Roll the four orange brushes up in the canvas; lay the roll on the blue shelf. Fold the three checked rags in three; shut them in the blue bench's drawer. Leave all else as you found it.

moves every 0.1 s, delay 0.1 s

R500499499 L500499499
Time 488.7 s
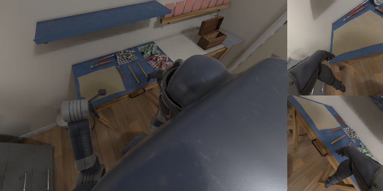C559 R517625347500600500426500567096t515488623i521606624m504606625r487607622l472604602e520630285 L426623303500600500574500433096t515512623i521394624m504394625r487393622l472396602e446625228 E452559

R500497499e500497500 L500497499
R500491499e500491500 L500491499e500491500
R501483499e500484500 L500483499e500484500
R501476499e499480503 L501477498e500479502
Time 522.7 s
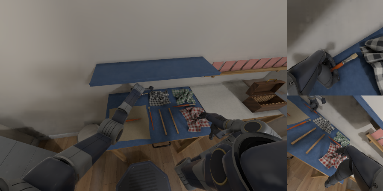C549 R584629306500600500486500599096t515488623i521606624m504606625r487607622l472604602e547633256 L486660393498600505523505403002t517467606i519444608m506456574r490460566l478460559e461605291 E491549

Li501504498m500500497r500500497
Lm500500497r500500497l500500498
Lm500500497r500500497l500500498
hold
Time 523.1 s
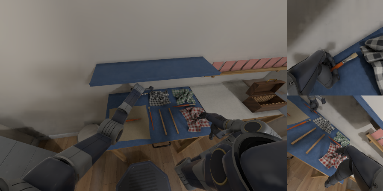C549 R584629306500600500486500599096t515488623i521606624m504606625r487607622l472604602e547633256 L486660392498600505523505403001t518466606i519444607m506456570r490460562l479460556e461605291 E491549

Lm500500497r500500497l500499498
hold
Lm500500497r500499498l500499498
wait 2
L500496498t500498499m500499499r499499499
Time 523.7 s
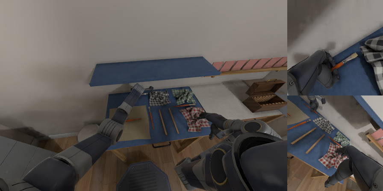C549 R584629306500600500486500599096t515488623i521606624m504606625r487607622l472604602e547633256 L486660392498600505523505403001t518466606i519444608m507456565r490459559l478459553e461605291 E491549

L500493496
L500491496
L499491495
hold
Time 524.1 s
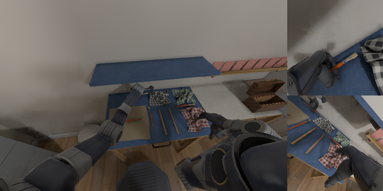C549 R584629306500600500486500599096t515488623i521606624m504606625r487607622l472604602e547633256 L486657391498600505523505403001t518466606i519444608m506455564r490459558l478459552e461607290 E491549

hold
hold
hold
L500498498
L499498496
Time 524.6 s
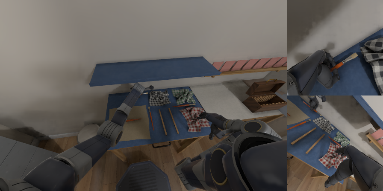C549 R584629306500600500486500599096t515488623i521606624m504606625r487607622l472604602e547633256 L486656391498600505523505403001t518466606i519444608m506455564r490459558l478459552e461607290 E491549

L499499493
L498499491
L498498488501501500500
L497498485
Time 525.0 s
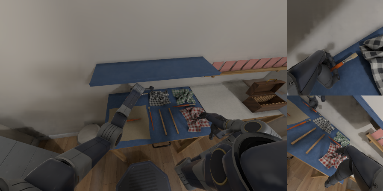C549 R584629306500600500486500599096t515488623i521606624m504606625r487607622l472604602e547633256 L486656388498600505523506403001t518466606i519444608m506455564r490459558l478459552e460611286 E491549

L497498482500501500500
L497497480500501500500
L496497479501501500500
L496497478501502500500
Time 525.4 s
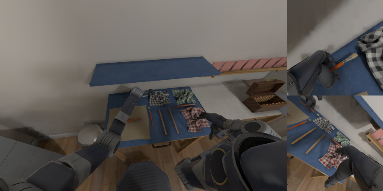C549 R584629306500600500486500599096t515488623i521606624m504606625r487607622l472604602e547633256 L485655380498600506521507403001t518466606i519444608m506455564r490459558l478459552e457618279 E491549

L495497478500502500500
L494497478
L494496479500502500500
L494496479
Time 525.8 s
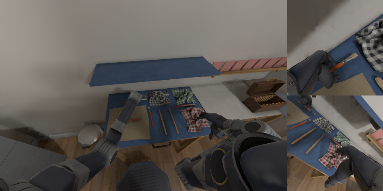C549 R584629306500600500486500599096t515488623i521606624m504606625r487607622l472604602e547633256 L483654371499600507519507402001t518466606i519444608m506455564r490459558l478459552e454623271 E491549

L493496479499502500500
L493496478
L494496478500502500500
L494496479
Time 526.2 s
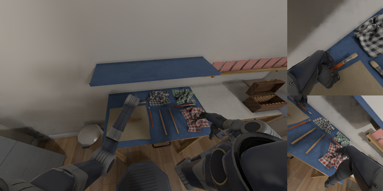C549 R584629306500600500486500599096t515488623i521606624m504606625r487607622l472604602e547633256 L480652361499600507516507402001t518466606i519444608m506455564r490459558l478459552e451627263 E491549

L494496479500501500500
L494497479500502500500
L494498478
L495499478
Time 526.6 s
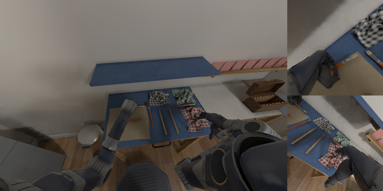C549 R584629306500600500486500599096t515488623i521606624m504606625r487607622l472604602e547633256 L478651352499600507513508401001t518466606i519444608m506455564r490459558l478459552e449630255 E491549

L496499478
L496500478
L496500478
L497500477
